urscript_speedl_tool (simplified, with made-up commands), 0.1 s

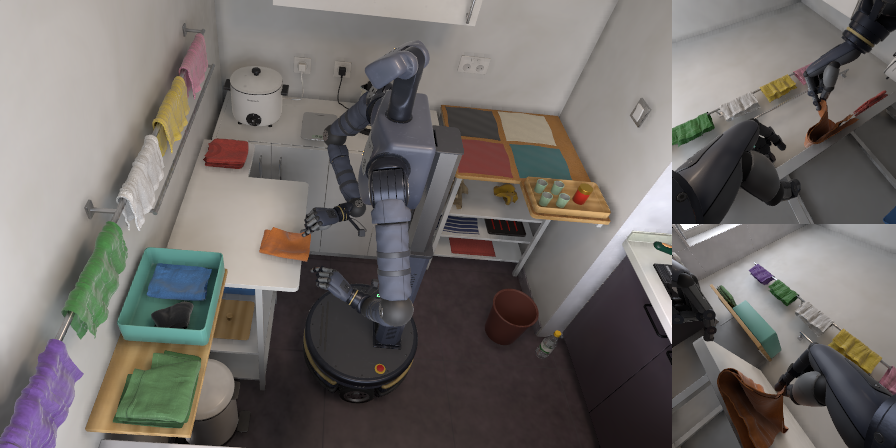R 8 1301 1165, -78 58 -25, -41 -77 -49, 0, tips 4 47 123, 18 46 124, 6 46 62, -10 43 56, -22 42 51. L 60 1371 1025, -81 43 40, 39 90 -19, 31, tips 15 -15 124, 15 -78 125, 7 -44 74, -10 -40 66, -21 -39 60. Base. Camera 1370, 7 73 68, 100 -9 0

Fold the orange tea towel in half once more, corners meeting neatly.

right: speedl(in_tool([-0.018, -0.049, 0.012, -0.13, 0.11, 0.27]), a=5)
right: rq_move(255)
right: set_thumb([0.000, 0.000, 0.000])
right: set_index([0.000, 0.000, 0.000])
right: set_middle([0.000, 0.000, 0.000])
right: set_ring([0.000, 0.000, 0.000])
right: set_little([0.000, 0.000, 0.000])
left: speedl(in_tool([0.000, 0.000, 0.000, 0.00, 0.00, 0.00]), a=5)
left: rq_move(173)
left: set_thumb([0.000, 0.000, 0.000])
left: set_index([0.000, 0.000, 0.000])
left: set_middle([0.000, 0.000, 0.000])
left: set_ring([0.000, 0.000, 0.000])
left: set_little([0.000, 0.000, 0.000])
set_base([0.000, 0.000, 0.00])
